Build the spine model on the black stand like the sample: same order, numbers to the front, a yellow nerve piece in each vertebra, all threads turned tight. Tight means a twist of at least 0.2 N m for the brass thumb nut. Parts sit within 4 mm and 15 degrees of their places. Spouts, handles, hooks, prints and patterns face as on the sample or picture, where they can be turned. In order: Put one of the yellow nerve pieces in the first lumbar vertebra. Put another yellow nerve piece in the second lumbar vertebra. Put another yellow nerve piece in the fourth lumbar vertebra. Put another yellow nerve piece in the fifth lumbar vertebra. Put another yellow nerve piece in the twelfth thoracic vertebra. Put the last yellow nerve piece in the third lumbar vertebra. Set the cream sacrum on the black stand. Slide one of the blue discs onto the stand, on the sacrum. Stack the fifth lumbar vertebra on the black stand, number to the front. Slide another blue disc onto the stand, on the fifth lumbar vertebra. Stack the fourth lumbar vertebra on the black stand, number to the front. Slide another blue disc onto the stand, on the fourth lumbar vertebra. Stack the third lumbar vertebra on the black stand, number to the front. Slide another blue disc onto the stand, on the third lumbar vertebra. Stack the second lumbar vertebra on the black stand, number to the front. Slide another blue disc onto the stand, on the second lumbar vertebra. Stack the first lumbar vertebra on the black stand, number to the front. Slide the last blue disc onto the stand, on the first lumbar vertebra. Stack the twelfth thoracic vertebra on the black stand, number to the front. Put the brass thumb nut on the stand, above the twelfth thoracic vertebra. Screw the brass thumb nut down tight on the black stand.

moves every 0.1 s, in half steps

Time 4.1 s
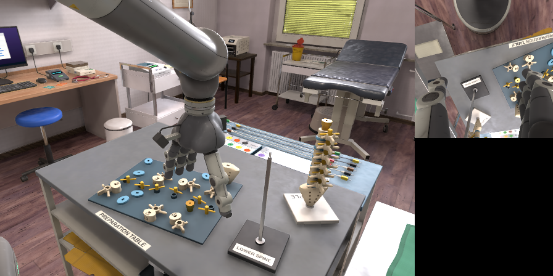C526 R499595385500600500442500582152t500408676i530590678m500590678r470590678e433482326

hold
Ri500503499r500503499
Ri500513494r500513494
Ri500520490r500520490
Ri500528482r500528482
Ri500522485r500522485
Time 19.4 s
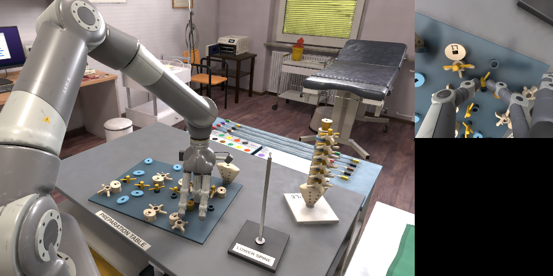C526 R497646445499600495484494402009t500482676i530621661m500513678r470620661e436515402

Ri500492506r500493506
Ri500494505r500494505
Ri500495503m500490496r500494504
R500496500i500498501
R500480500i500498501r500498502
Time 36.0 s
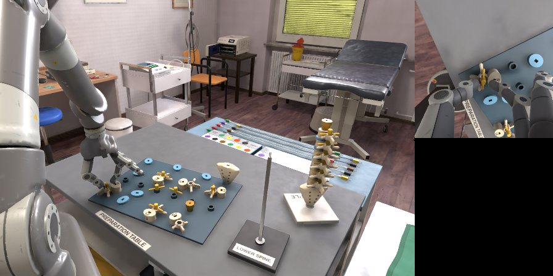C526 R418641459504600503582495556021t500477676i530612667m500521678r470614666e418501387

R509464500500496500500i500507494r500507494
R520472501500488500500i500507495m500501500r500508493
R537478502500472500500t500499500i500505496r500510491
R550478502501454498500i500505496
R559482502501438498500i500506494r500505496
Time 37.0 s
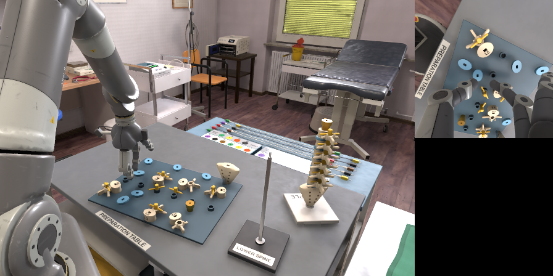C526 R442632460500600506503494600025t500475676i530621661m500523678r470624657e440497382

R563510504500422500500
R563514504502426501500i500505496
R556520503500440500500
R546524502501456498500
R529526501501474498500i500501499
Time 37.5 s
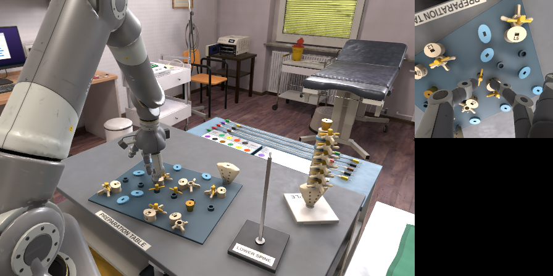C526 R458636461497600505444494583025t500475676i530625657m500523678r470624657e455501384

R515524501500488500500
R506514501
hold
hold
hold
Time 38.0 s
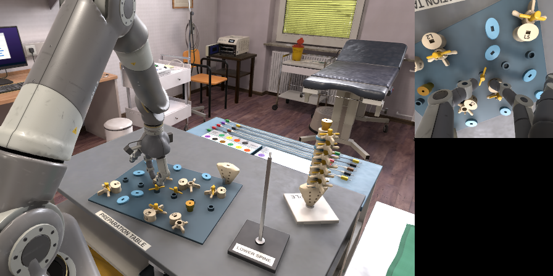C526 R460639461496600505440494580025t500475676i530625657m500523678r470624657e457503386

R500514500
R501526498e496510513
R501528498
R498522499t500504500m500495500
R500514500t500505500m500494500
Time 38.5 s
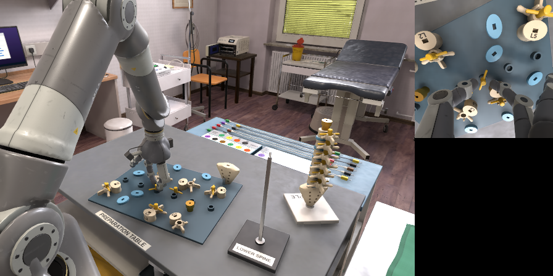C526 R460645461496600504440494580024t500475676i530625657m500522678r470624657e457505389

R500506500t500505500
Rt500505500m500494500
Rt500505500m500494500
Rt500505500m500494500
Rt500501500m500498499
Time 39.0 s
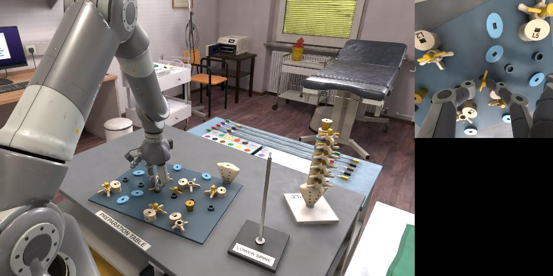C526 R460646461497600505440494580010t500482676i530625657m500515679r470624657e457505389

R500498500t500503498i500498501m500494497r500499501
R501480498t500505497i500495504m500490495r500493505
R503460495t500508497i500493506m500487495r500493506
R514448476500498500500i500492506m500488495r500492506
R525448452500496500500i500492506m500489496r500492506
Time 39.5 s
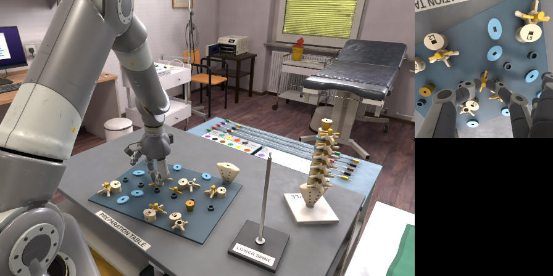C526 R461638459497600505440494580007t500483675i530618662m500513678r470618663e456501384

R542456423500494500500i500492506r500492506
R554468397500490500500i500492505r500492505
R562482386500488500500i500492505r500492505
R563498384499490502500i500492505r500492505
R560514391497490501500i500492505r500492505
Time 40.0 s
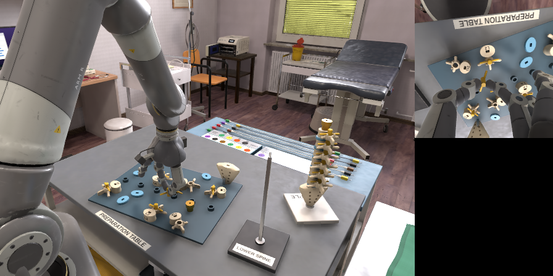C526 R476631432496600506433493574007t500483676i530606670m500513678r470606671e460490363

R550528406498492499500i500492505r500492505
R532534438498496499500i500492504r500493503
R518534469
R507522490
Ri500497501r500498501
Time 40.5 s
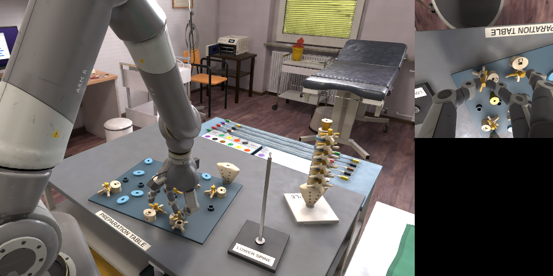C526 R484639417496600505430494571007t500483676i530596676m500513678r470596675e465490360

R498500499
hold
hold
R500508500499502502500
R500516500499504502500
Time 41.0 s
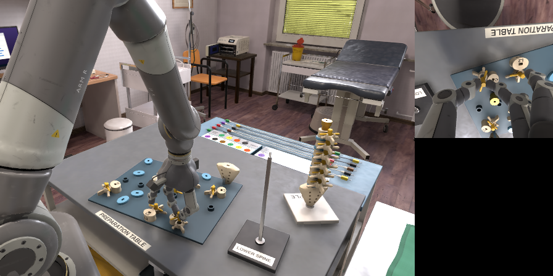C526 R483640417496600504431494572007t500483676i530594676m500513678r470595676e465490361

R500518500
R498516499500502500500t500505498m500491497
R499510497t500502499m500497499
R500504500t500499500m500501500
R500502500t500498500m500502500
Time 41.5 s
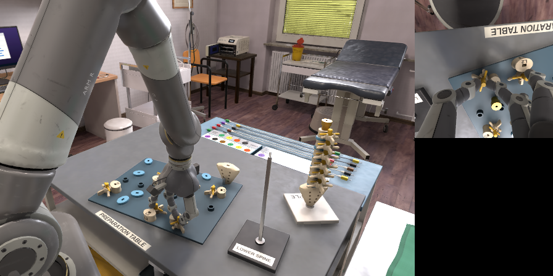C526 R483643417495600504432494573009t500482676i530594676m500514678r470595676e467492363

Rt500497500m500503500
Rt500495500m500504500
Rt500495500i500514493m500505500r500515492
Rt500497500i500517491r500520489
R500496500t500497500i500517490m500504500r500520488
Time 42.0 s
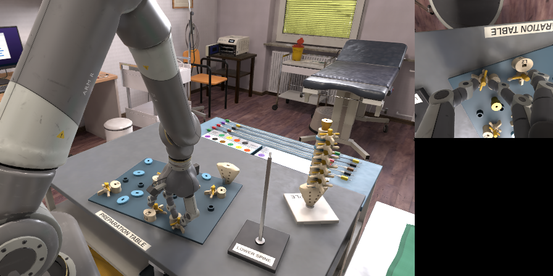C526 R483643417495600504432494573020t500477676i530604672m500520678r470606671e467492363

R500482500i500516489m500503500r500515489
R501468503i500514490r500511491
R498466508500504500500i500511492r500508493
R497474516500510500500i500506495r500505496
R495478529500526500500
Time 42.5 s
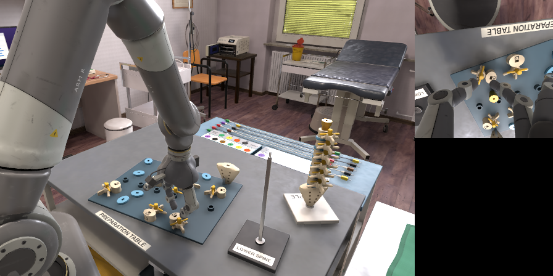C526 R483637419496600505435494575024t500475676i530624658m500523678r470624658e463489360

R494480539500542500500r500501499
R492482547500558500500i500502498
R492486554500570500500
R490492553500576500500
R491496551500578500500i500503497
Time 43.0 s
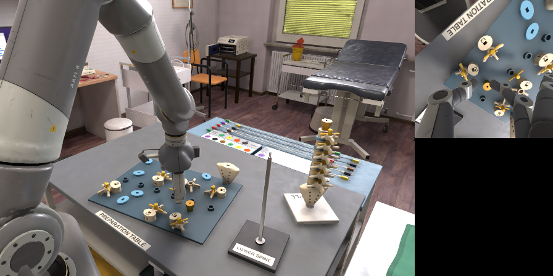C526 R481632432499600506486494599024t500475676i530623659m500523678r470624657e457490366

R492498549500578500500
R492500549502578501500
R492502549503578499500e464514542
R491504551501578498500
R487510554500576500500
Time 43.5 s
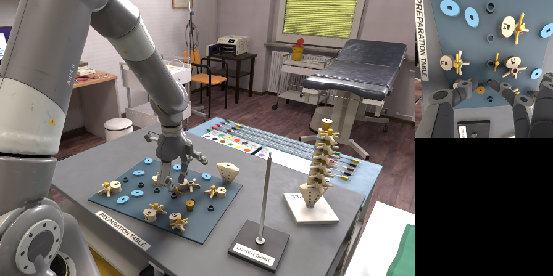C526 R479633446503600505557494582024t500475676i530622659m500523678r470624657e449494377

R492514554500570500500
R493518546500556500500
R493522537500542500500
R496522522503524499500
R498520513503508499500
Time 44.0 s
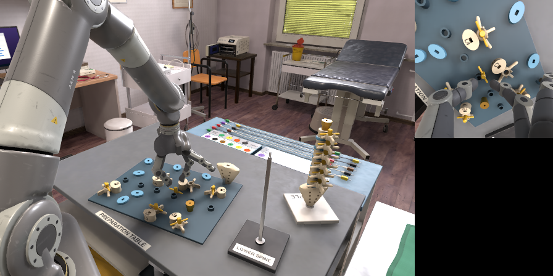C526 R477638457505600503589494546024t500475676i530622659m500523678r470624657e443502389

R501512503
R500504500500500500500
hold
hold
R500512500
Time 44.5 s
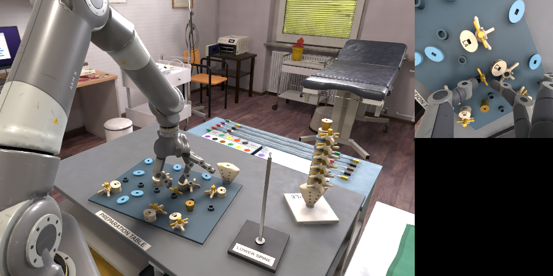C526 R477640457505600503589494545024t500475676i530622659m500523678r470624657e444503390

R500524500
R500528500
R500524500t500504500i500502498m500495500
R500514500t500505500m500494500
Rm500494500
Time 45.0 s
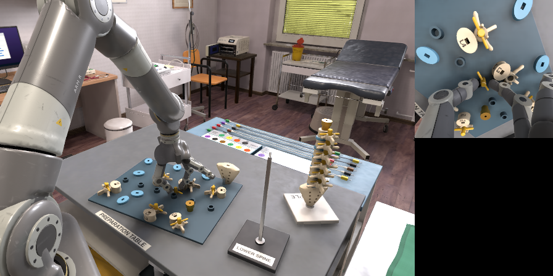C526 R477646457505600503589494545019t500477676i530622660m500520679r470624657e444505393

Rt500505500i500503497m500494499
Rt500505500m500494500
Rt500505500m500494500
Rt500501500m500499500
R500498500t500502499i500503497m500495498r500499501
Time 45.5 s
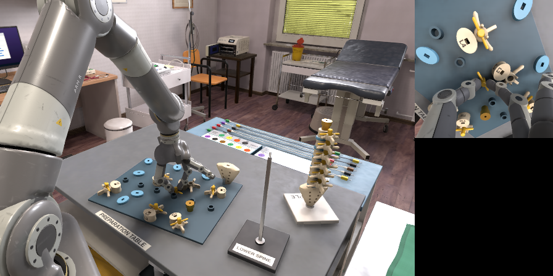C526 R477645457505600503589494545009t500482676i530621660m500514679r470624657e444505393

R502484501t500505497i500499500m500491495r500494505
R502468501t500507496i500495504m500488494r500493506
R505466503500506500500t500507497i500493505m500489495r500492506
R510474507500514500500t500508498i500494504m500489496r500492506
R516482512500532500500i500496502r500492506
